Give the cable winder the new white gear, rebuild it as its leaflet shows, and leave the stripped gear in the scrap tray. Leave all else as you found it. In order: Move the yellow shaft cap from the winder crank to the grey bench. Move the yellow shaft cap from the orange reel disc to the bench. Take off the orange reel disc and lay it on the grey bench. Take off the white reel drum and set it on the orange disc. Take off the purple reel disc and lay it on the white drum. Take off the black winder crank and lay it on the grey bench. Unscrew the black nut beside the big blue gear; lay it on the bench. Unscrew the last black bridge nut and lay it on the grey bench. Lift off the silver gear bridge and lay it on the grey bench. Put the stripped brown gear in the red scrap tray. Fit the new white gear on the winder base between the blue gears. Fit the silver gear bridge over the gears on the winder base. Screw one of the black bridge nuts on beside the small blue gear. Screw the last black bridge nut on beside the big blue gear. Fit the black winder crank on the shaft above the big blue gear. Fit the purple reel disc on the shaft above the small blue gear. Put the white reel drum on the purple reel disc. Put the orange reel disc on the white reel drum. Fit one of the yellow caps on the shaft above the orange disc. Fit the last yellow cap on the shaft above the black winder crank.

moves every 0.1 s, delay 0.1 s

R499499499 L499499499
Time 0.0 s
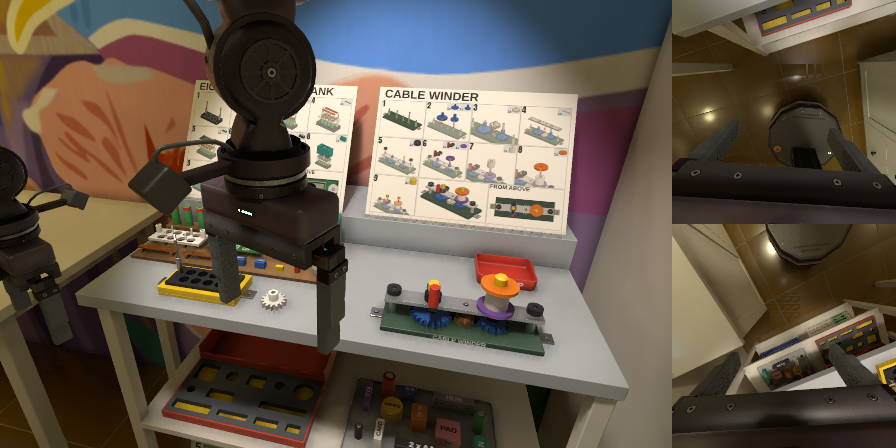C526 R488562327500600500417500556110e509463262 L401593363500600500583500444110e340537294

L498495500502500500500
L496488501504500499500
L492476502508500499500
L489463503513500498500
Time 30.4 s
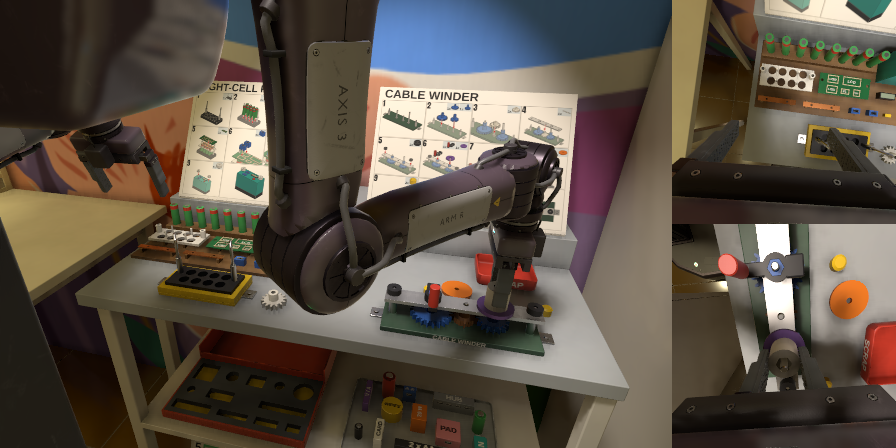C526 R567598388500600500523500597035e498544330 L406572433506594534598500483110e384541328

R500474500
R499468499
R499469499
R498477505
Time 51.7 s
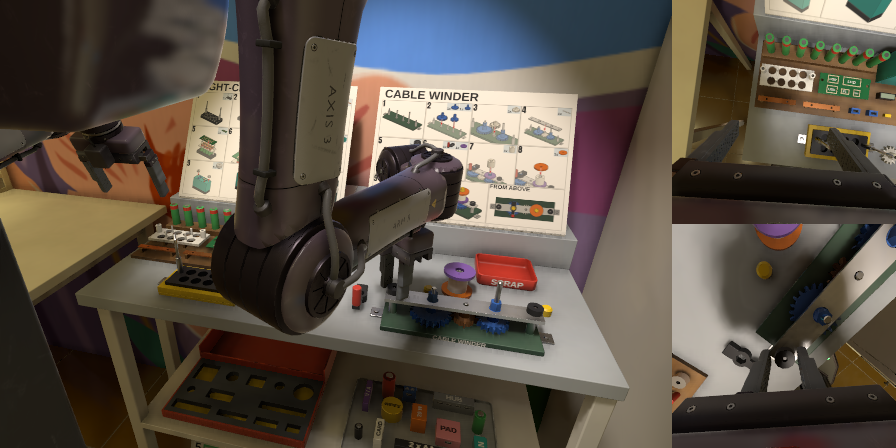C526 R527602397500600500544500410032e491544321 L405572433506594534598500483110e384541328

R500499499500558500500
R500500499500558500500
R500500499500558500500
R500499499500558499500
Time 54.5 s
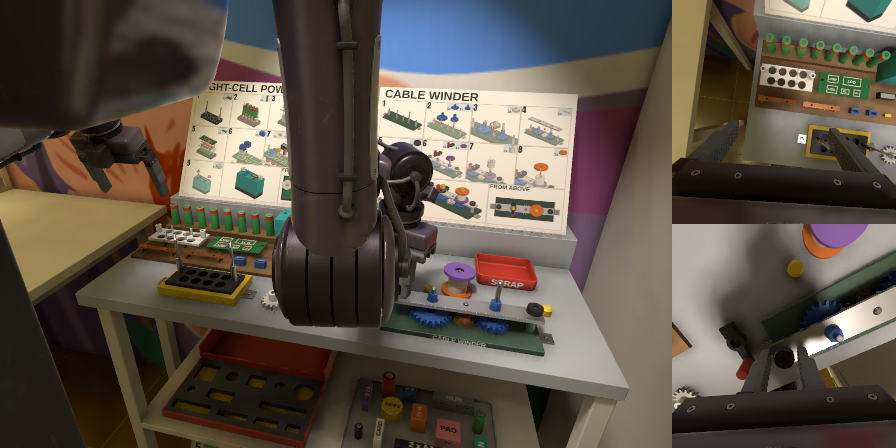C526 R527602397500600500581500442032e502544321 L405572433506594534598500483110e384541328

R499500499500500500468
hold
R500499499
R500499499
hold
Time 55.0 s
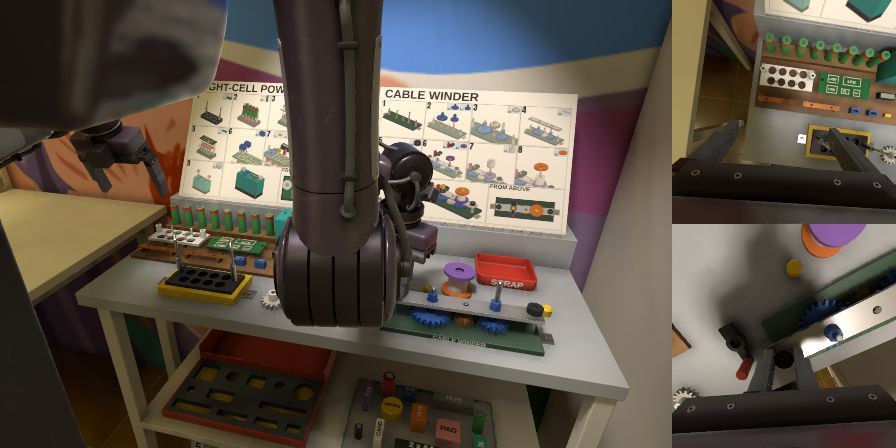C526 R527602397500600500581500442023e503544321 L405572433506594534598500483110e384541328

hold
R499499499500497500500
R499499499500487500500
R499499499500475500500
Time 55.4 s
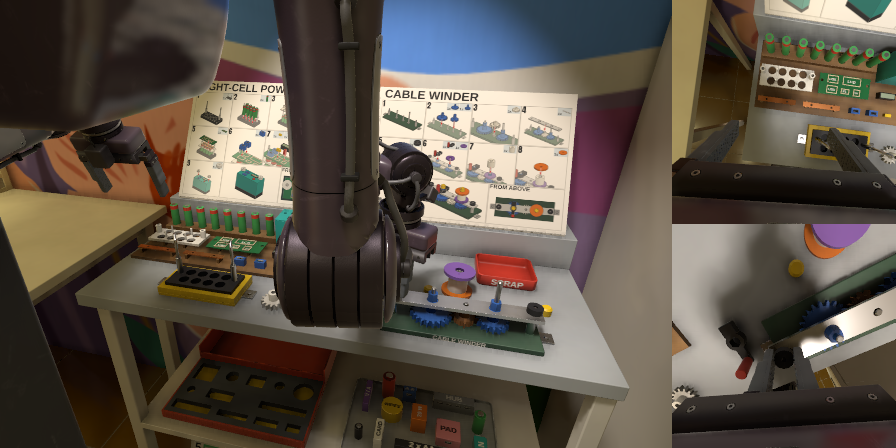C526 R527602397500600500584500446022e503544321 L406572433506594534598500483110e384541328

R499499499500460500500
R499499499500447500500
R500499499500443500500
R500499499501442500500
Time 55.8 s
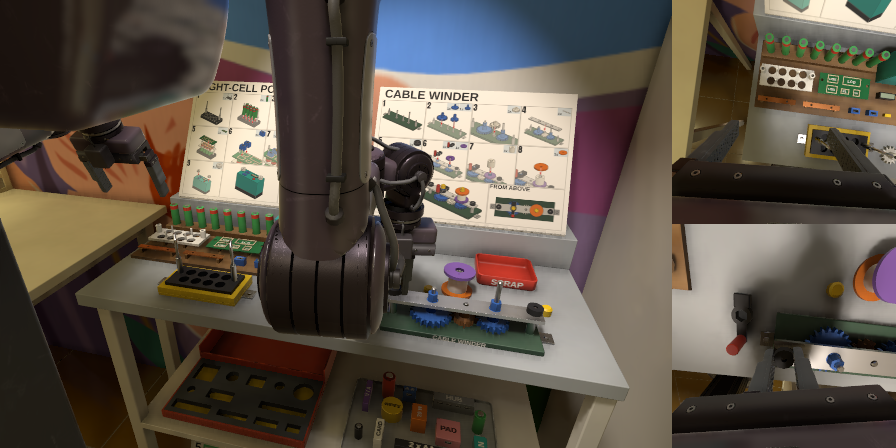C526 R527602397500600500600500510022e500544318 L406571433506594534598500483110e384541328

R500499499501442500500
R500499499500442500500
R500499500500442500500
R500499500500442500500
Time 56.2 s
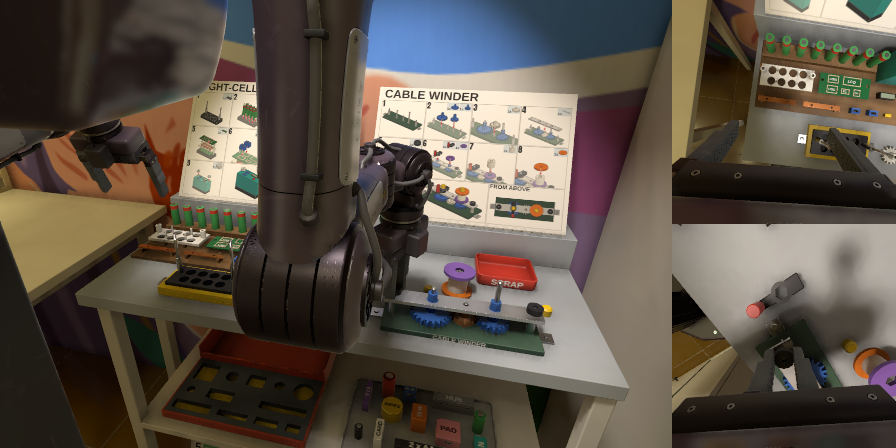C526 R527602397500600500554500584022e497543315 L405572433506594534598500483110e384541328

R500499500500442500500
R500499500501443500500
R500499500500442500500
R500499500500442500500
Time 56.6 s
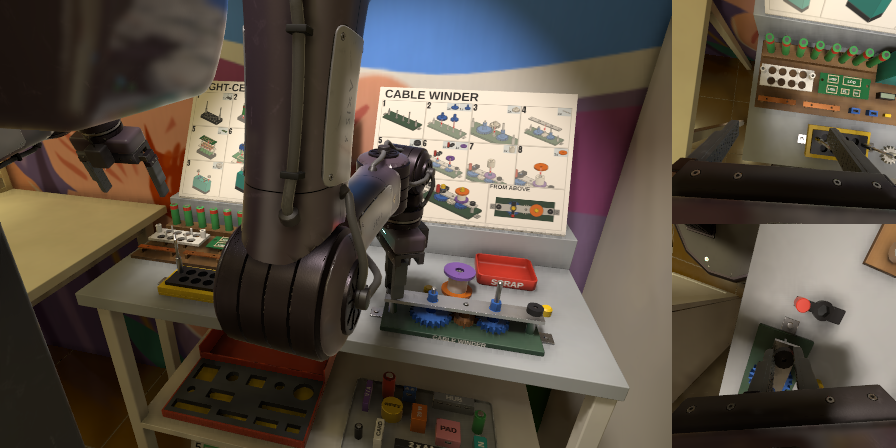C526 R527602397500600500469500595022e494542313 L405572433506594534598500483110e384541328

R500499500500442500500
R500499500500442500500
R500499500500442500500
R500499501500442500500
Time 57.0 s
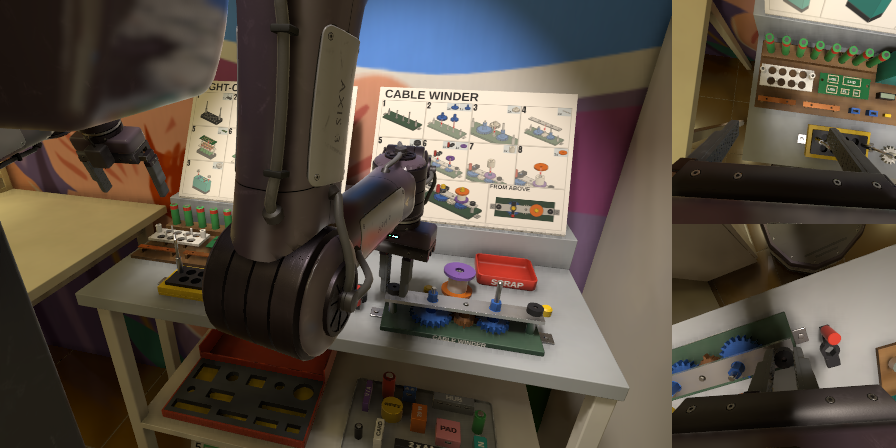C526 R527602397500600500406500534022e493542313 L405571433506594534598500483110e384541328

R500500501500443500500
R500500501500442500500e498502513
R499500501500442500500
R499500501500443500500
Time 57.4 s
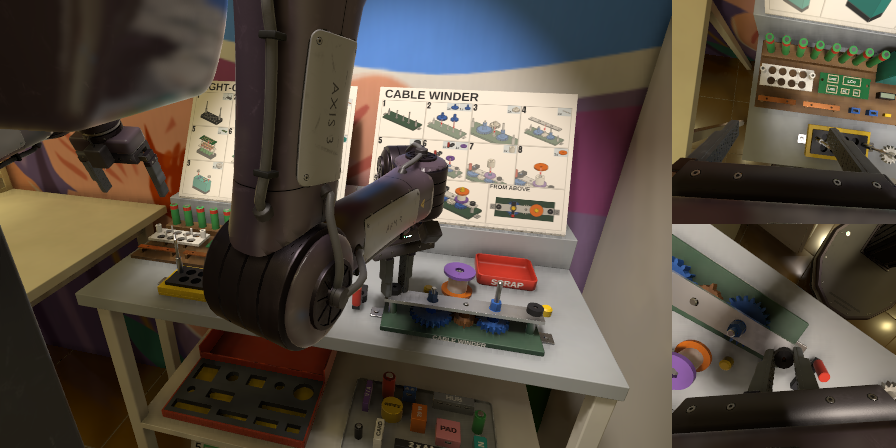C526 R527602397500600500415500448022e492543317 L405572433506594534598500483110e384541328

R499500500500442500500
R499500500500442500500
R499500500500442500500
R499500500500442500500e501500509
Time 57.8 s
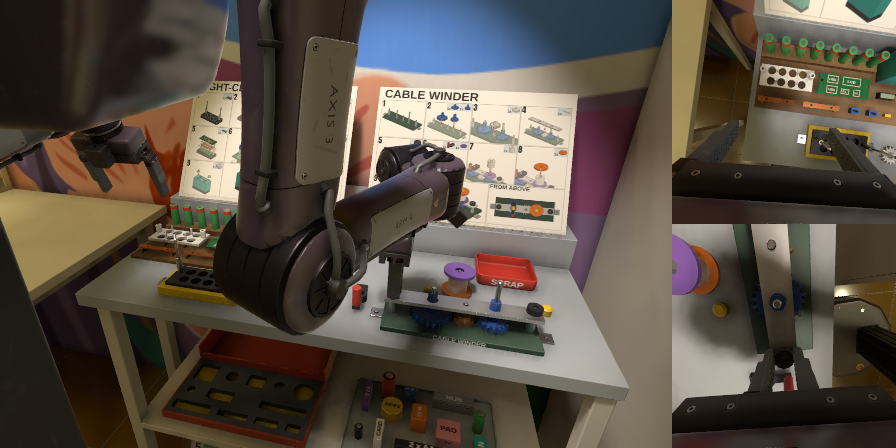C526 R527602397500600500487500401022e492544322 L406572433506594534598500483110e384541329

R499500500500442500500e501500503
R499500500500444500500e501500501
R499500500500455500500e501499501
R499500500500468500500e500499500
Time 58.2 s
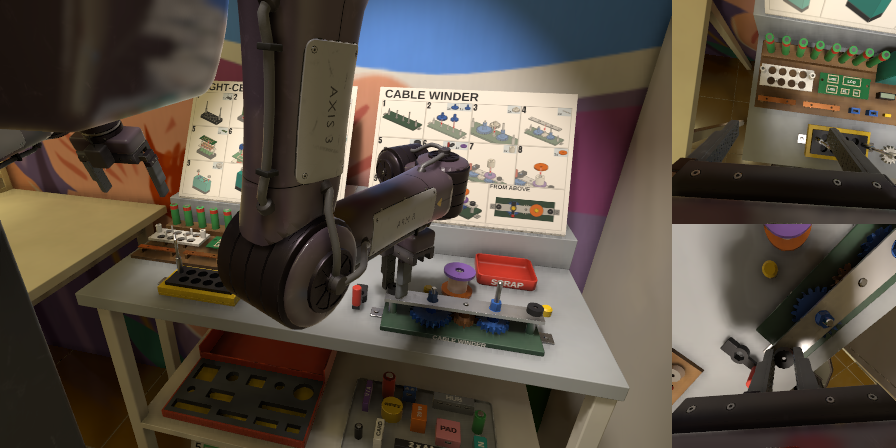C526 R527602397500600500567500425022e492544324 L405571433506594534598500483110e384541328

R499500500500482500500
hold
hold
R499500499500501500510
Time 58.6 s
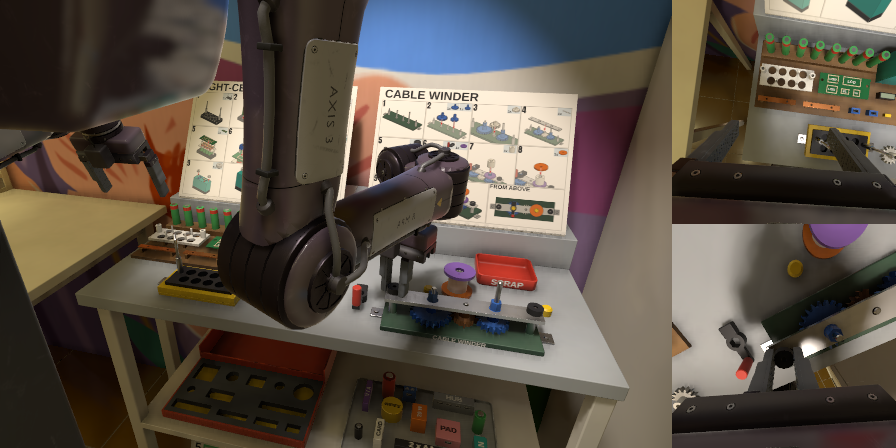C526 R527602397500600500582500443022e492544324 L405571433506594534598500483110e384541328

hold
hold
hold
R500500499500502500500
R500499499500512500500
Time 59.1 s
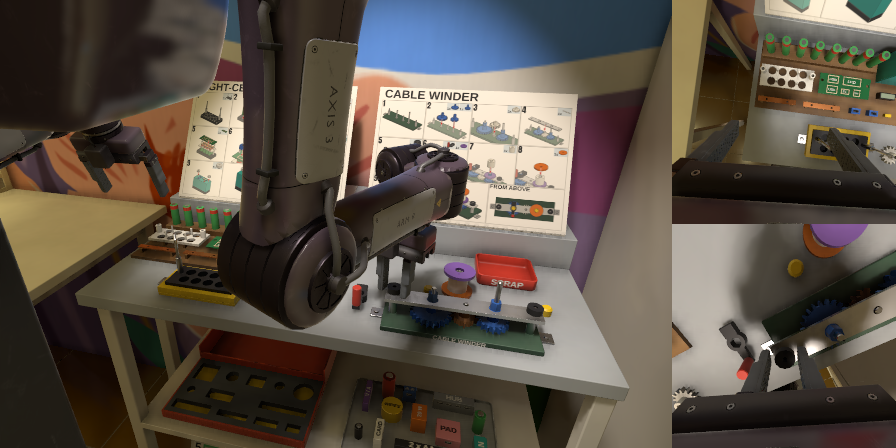C526 R526602397500600500581500442032e492544324 L405572433506594534598500483110e384541328

R500499499500526500500
R500499499500541500500
R500499499500552500500
R500499499500557500500
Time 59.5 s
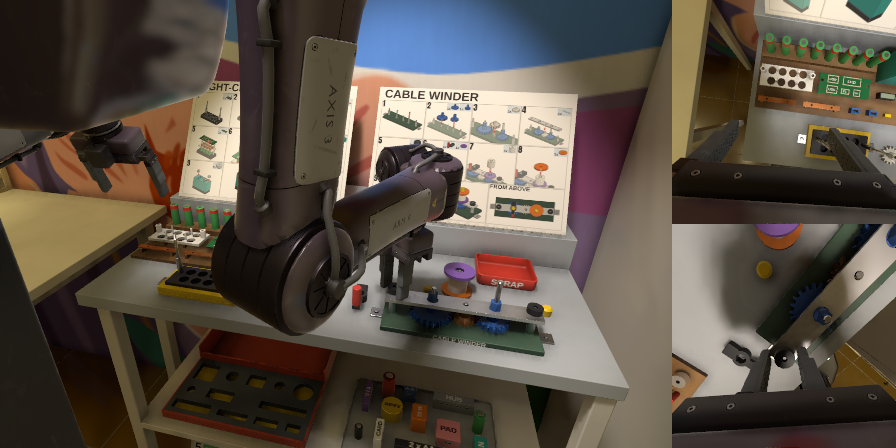C526 R527602397500600500545500411032e492544322 L405571433506594534598500483110e384541328

R500500499500558500500
R500499500501558500500
R500499499500558499500
R500500499500558500500
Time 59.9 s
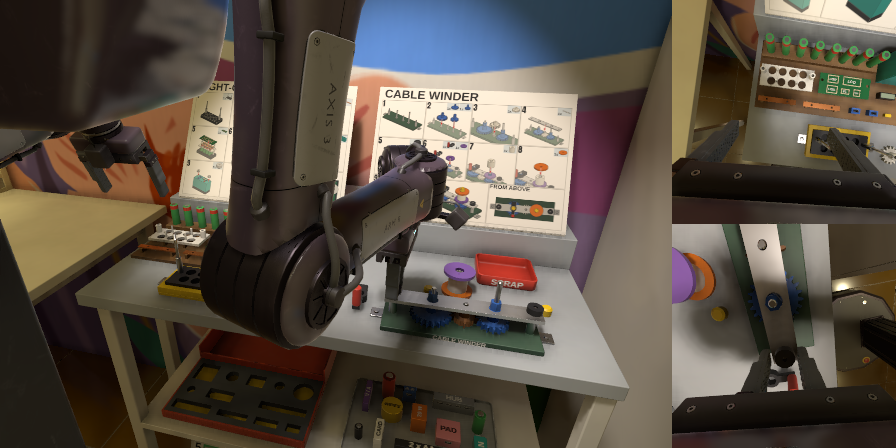C526 R527602397500600500458500409032e491543317 L405572433506594534598500483110e384541328

R500500499500557500500
R499499499500557500500
R500499499500558500500
R500500499500558500500
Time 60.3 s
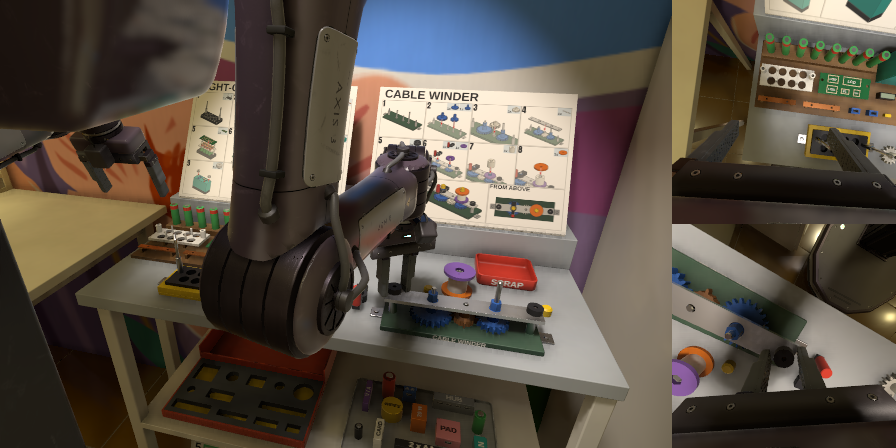C526 R527602397500600500403500476032e492542314 L405572433506594534598500483110e384541328

R500500500500558499500
R500499500500558499500
R500499499500558500500
R500499499500558500500
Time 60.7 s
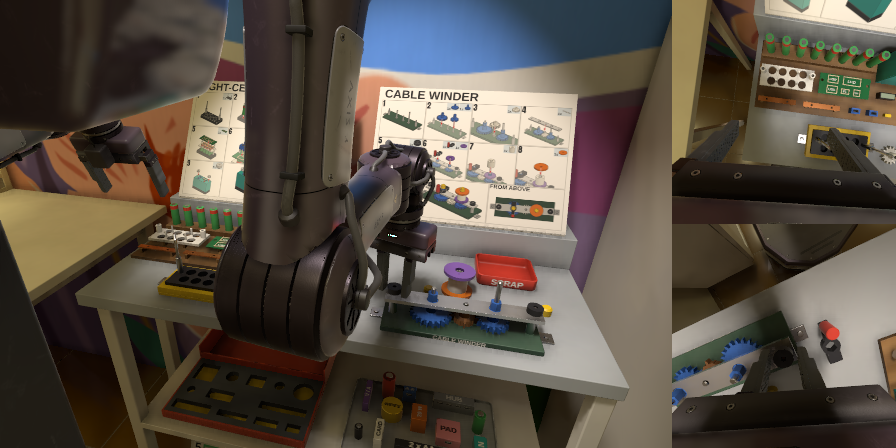C526 R527602397500600500421500561032e494542313 L405572433506594534598500483110e384541328

R499500499500558500500
R500500499500557500500
R500499499500557500500
R500499499500558500500
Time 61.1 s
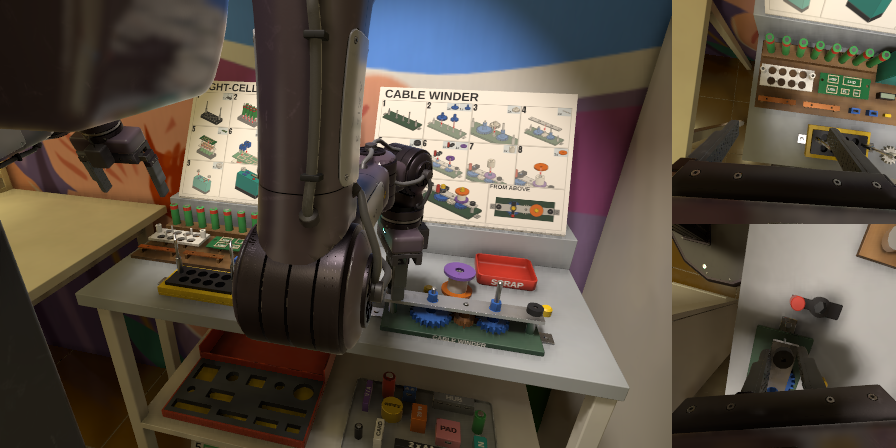C526 R527602397500600500499500600032e497543314 L405572433506594534598500483110e384541328

R500500499500558500500
R500500499500558500500
R500499499500557500500
R500499499500557500500
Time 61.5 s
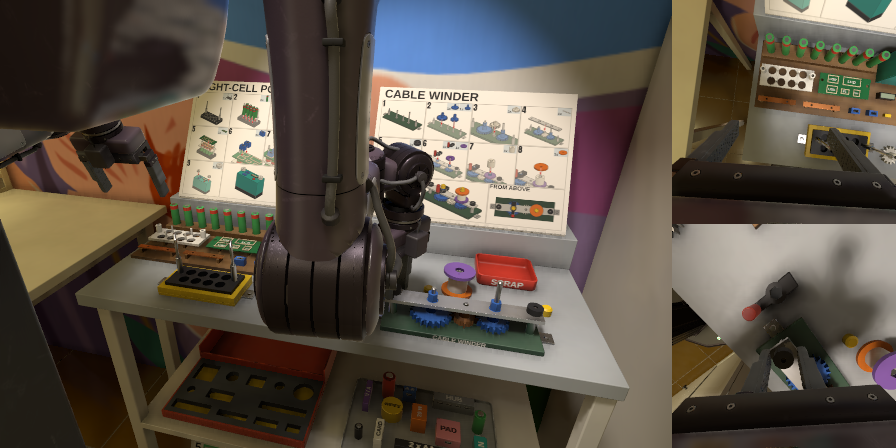C526 R527602397500600500577500563032e500544318 L405572433506594534598500483110e384541328

R499499500500558500500e504500506
R500500499500558500500e502499502
R500500498500556500500e501500501
R500499499500545500500e501500500
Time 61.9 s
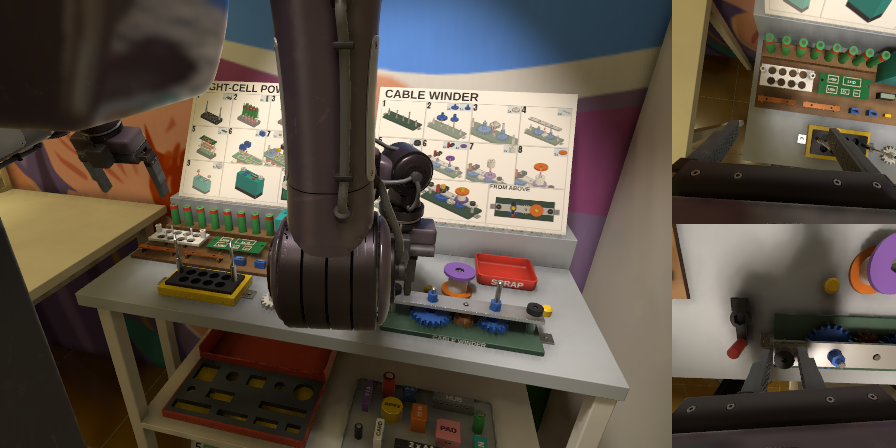C526 R527602397500600500598500480032e502544321 L405572433506594534598500483110e384541328

R500499499500532500500
R500500499500517500500
R499500500500506500500
hold
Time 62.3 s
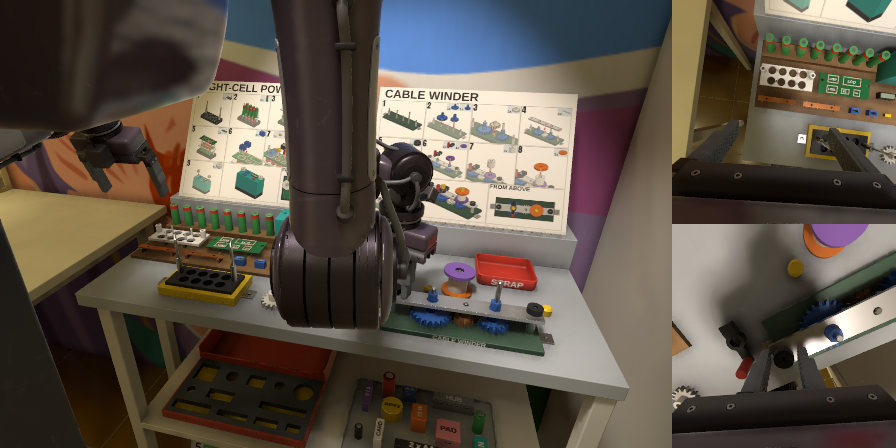C526 R527602397500600500582500442032e502544321 L405572433506594534598500483110e384541328

R500499499
hold
hold
R500499499500500500468
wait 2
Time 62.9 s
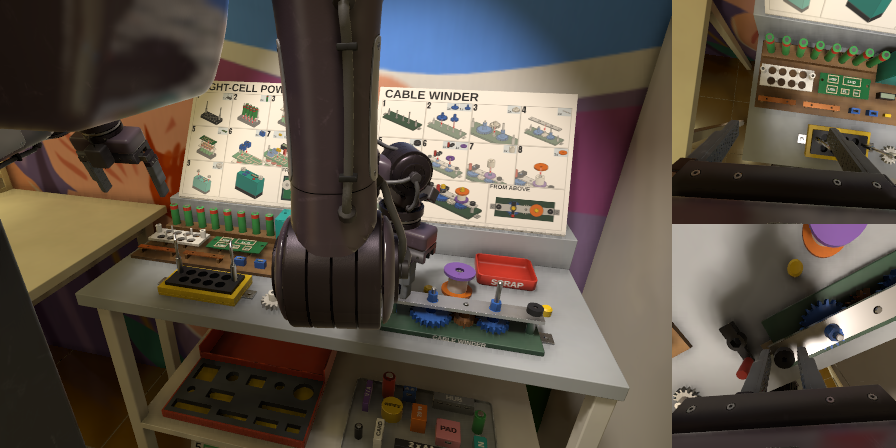C526 R527602397500600500581500442032e502544321 L405571433506594534598500483110e384541328

hold
hold
hold
hold
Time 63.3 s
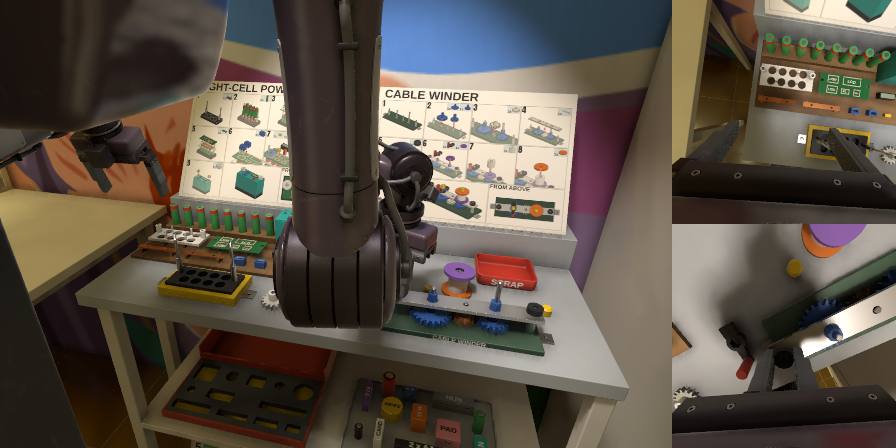C526 R527602397500600500581500442022e503544321 L405572433506594534598500483110e384541328

hold
R499500500500493500500
R499500500500481500500
R499500500500466500500
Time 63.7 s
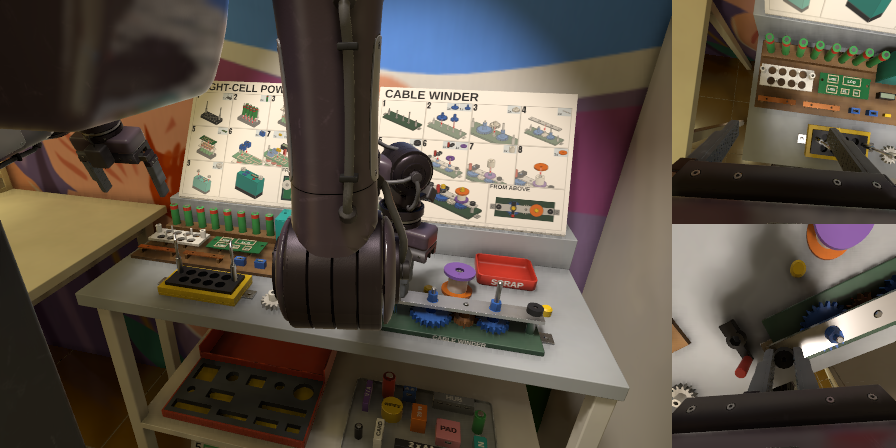C526 R527602397500600500586500449022e502544321 L405571433506594534598500483110e384541328

R499500499500452500500
R500500499500445500500
R500500499500443500500
R500500499500442500500
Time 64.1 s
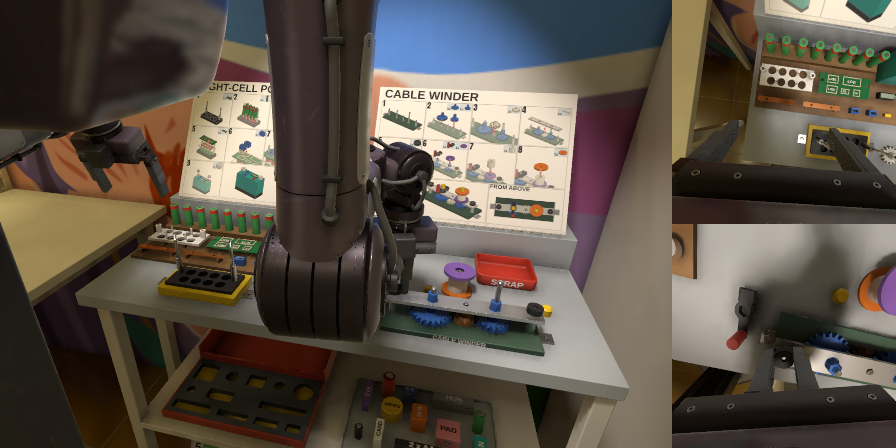C526 R527602397500600500598500521022e500544318 L405572433506594534598500483110e384541329

R500500500500442500500
R500500500501442500500
R500500500501442500500
R500500500500442500500
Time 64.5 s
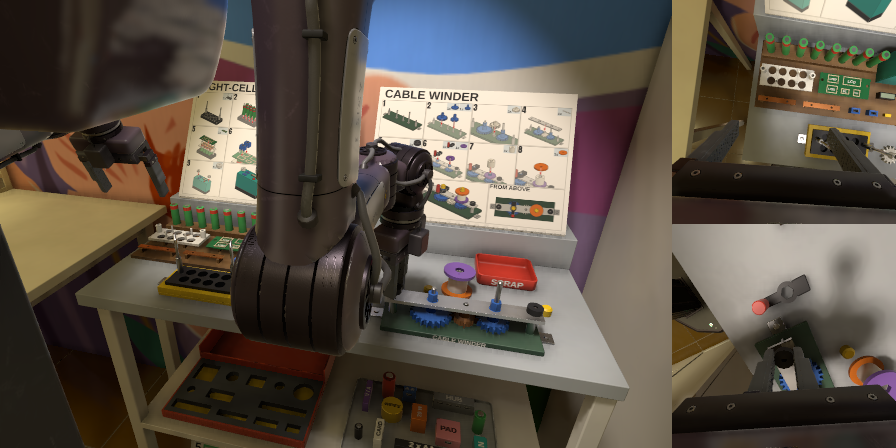C526 R527602397500600500545500589022e497543314 L405571433506594534598500483110e384541329

R500500500500442500500
R500500500501442500500
R500500500501442500500
R500500500500442500500
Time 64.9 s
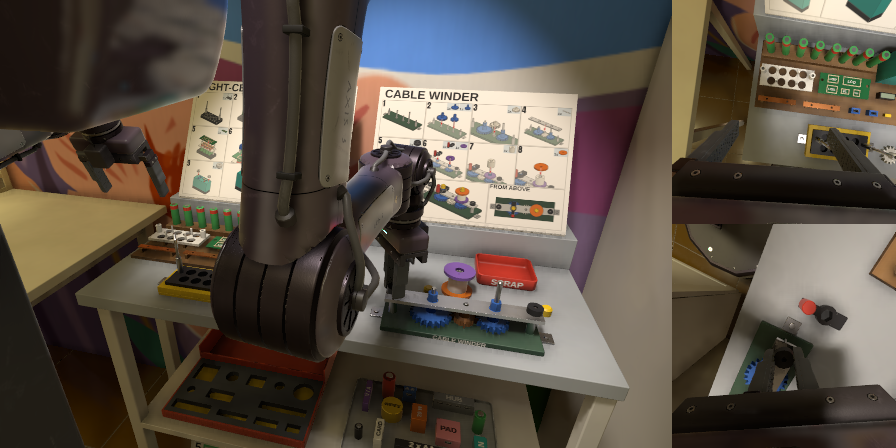C526 R527602397500600500458500591022e494542313 L405572433506594534598500483110e384541329

R500500500500442500500
R500500500500442500500
R500500500500442500500
R500500500500442500500
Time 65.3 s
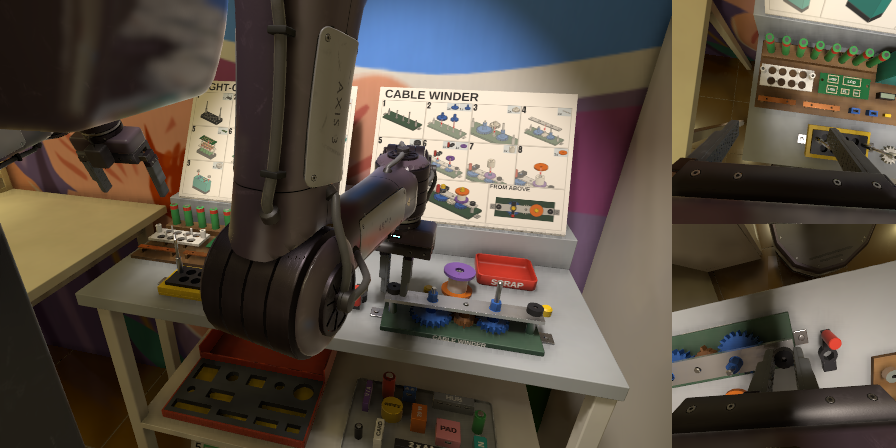C526 R527602397500600500403500524022e492542314 L405571433506594534598500483110e384541329

R500500500500442500500
R500500500500442500500e500502513
R499500500500442500500
R499500500500443500500
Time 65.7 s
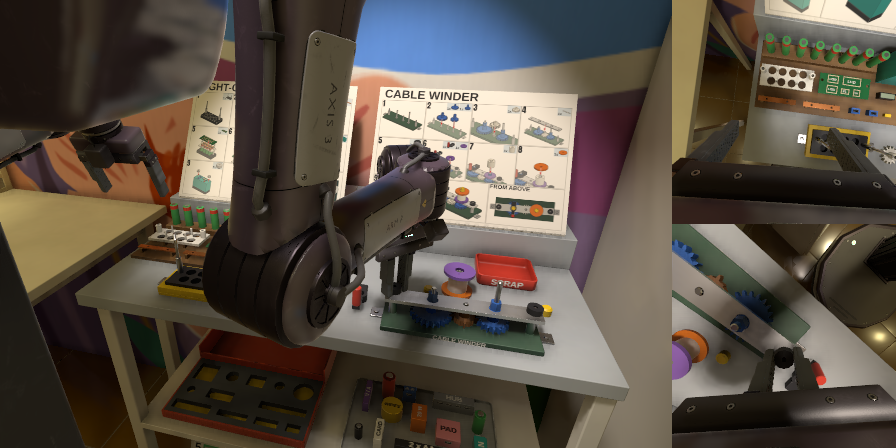C526 R527602397500600500421500439022e491543318 L405571433506594534598500483110e384541329

R499500500500442500500
R499500500500442500500
R499500500500442500500e502501510
R499500500500442500500e502500505
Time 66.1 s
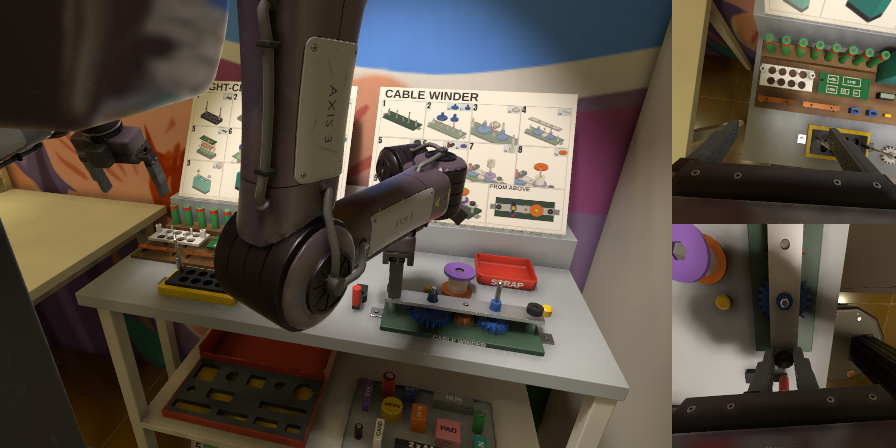C526 R527602397500600500498500400022e492544323 L406572433506594534598500483110e384541328

R499500500500442501500e501500502
R499501500500449501500
R499501500500461500500e501501501
R499501500500475500500
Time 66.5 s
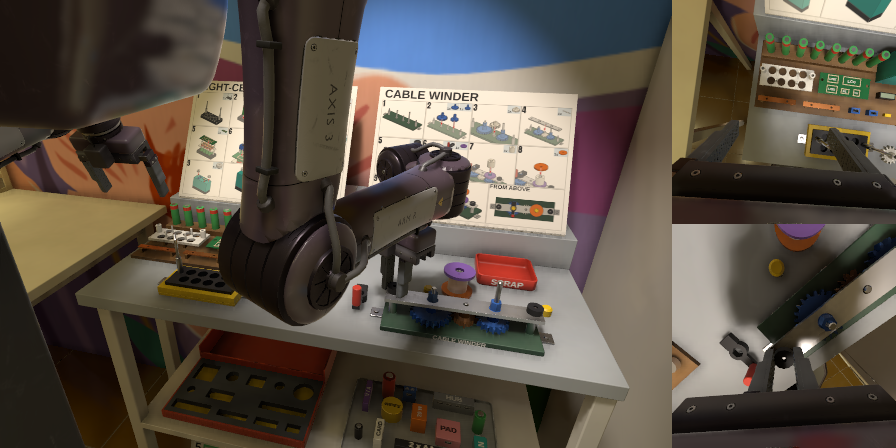C526 R527602397500600500572500430022e492544325 L405571433506594534598500483110e384541328

hold
R499501500500498500500
hold
hold
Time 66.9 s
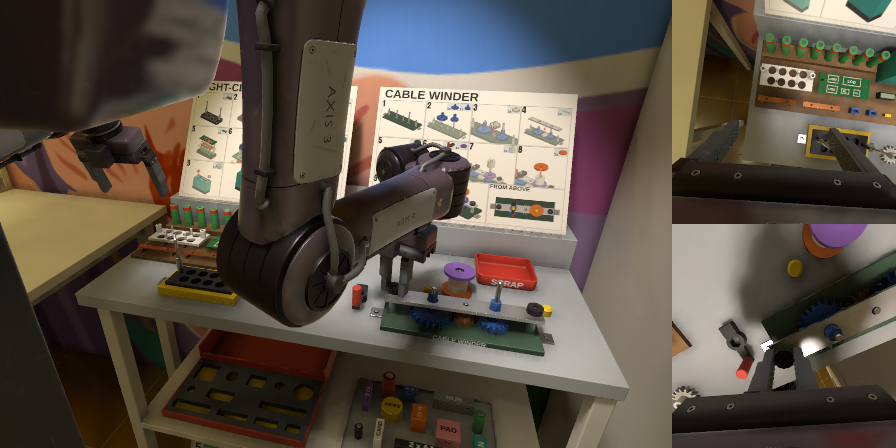C526 R527602397500600500582500443022e492544325 L405571433506594534598500483110e384541328

R499501500500501500510
hold
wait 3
R501500499
R501499498500507500500
